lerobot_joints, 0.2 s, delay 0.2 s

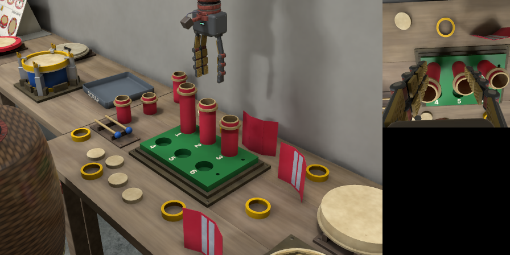R joints -7 31 29 69 -1 49 0, 713 86 229, 2 -1 -100, 15 -99 1, 65. Torso joints 408. Base. Camera 12 -890 732, 47 73 -50, 83 -55 -2
{"j1.pos": -7.4, "j2.pos": 31.2, "j3.pos": 29.3, "j4.pos": 69.2, "j5.pos": -0.9, "j6.pos": 49.1, "j7.pos": -0.4, "grip.pos": 49, "t1.pos": 408.3, "forward.pos": 0.0, "left.pos": 0.0, "turn_left.pos": 0.0}

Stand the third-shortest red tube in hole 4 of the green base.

{"j1.pos": -15.2, "j2.pos": 38.8, "j3.pos": 26.2, "j4.pos": 61.5, "j5.pos": -0.6, "j6.pos": 51.5, "j7.pos": 7.3, "grip.pos": 49, "t1.pos": 408.3, "forward.pos": -0.1, "left.pos": 0.0, "turn_left.pos": 0.0}
